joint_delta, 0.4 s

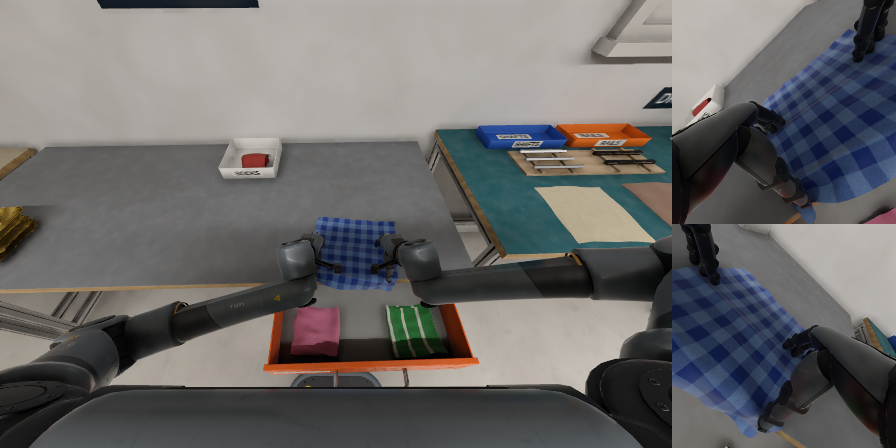R joints 54 70 -100 128 7 -57 101, 457 -149 817, 0 -1 -100, 100 9 0, 96, tips 18 -13 122, 29 106 123, 6 106 125, -18 107 121. L joints 21 42 -64 120 0 -76 72, 461 59 816, 1 0 -100, -100 8 -1, 96, tips 17 13 122, 29 -106 123, 6 -105 125, -18 -106 121. Torso joints 672. Base. Head 0 52. Camera 124 0 1420, 62 0 -79, 0 -100 0

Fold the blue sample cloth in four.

R497503498505506500498500t500499500i500500500m500497500r500500500 L495502499504507496499500t500500500i500501500m500503501r500500500 B500500500 E500500
